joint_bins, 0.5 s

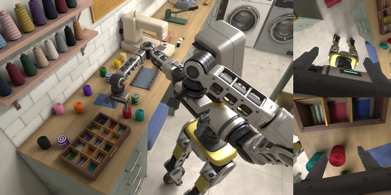R joints 82 90 -88 121 -93 85 -8, 327 -388 103, 0 0 -100, 63 -77 0, 73. L joints 157 26 -102 93 -29 106 -111, 267 83 482, 0 0 -100, 0 -100 0, 110. Torso joints 469. Base. Camera 582 379 993, -34 -61 -71, -88 48 1

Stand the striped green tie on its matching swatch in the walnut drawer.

124 158 131 142 129 126 41 169 128 128 128 128 128 128 128 255 128 128 128 128
